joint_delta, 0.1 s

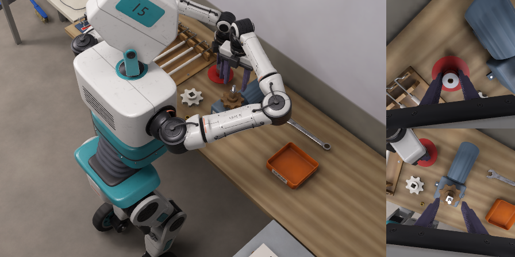R joints 107 35 -86 103 -73 100 -127, 421 -130 201, 0 -1 -100, 30 -95 0, 61. L joints 99 11 -105 73 103 -80 29, 524 41 62, 0 0 -100, -50 -87 0, 43. Torso joints 358. Base. Camera -497 -899 1495, 41 44 -80, 75 -66 2

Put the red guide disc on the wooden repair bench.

R456509482532455458503500 L468499490499475527504490 B500500500
